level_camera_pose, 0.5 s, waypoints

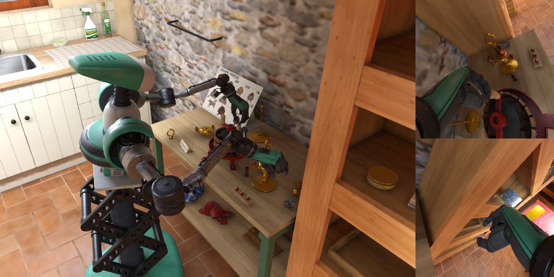R 260 829 1031, 41 91 -10, 89 -42 -19, 18, tips 15 24 124, 15 70 126, 6 43 74, -10 40 66, -21 39 60. L 151 896 1526, 0 100 1, -87 -1 50, 1, tips 15 -40 123, 24 -56 125, 6 -56 124, -10 -40 65, -21 -39 58. Base. Camera 1889, 0 55 84, 100 1 0
R565707508541591490589458481018t500500500i500500500m500500500r500500500l500500500 L538724632500600501413499550001t500500500i500500500m500500500r500500500l500500500 B500500500

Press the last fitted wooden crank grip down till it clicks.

Ri500499500m500500499l499500500 L538727632500600501413499550006t500504502i500499500m500499500r500500501l500500501
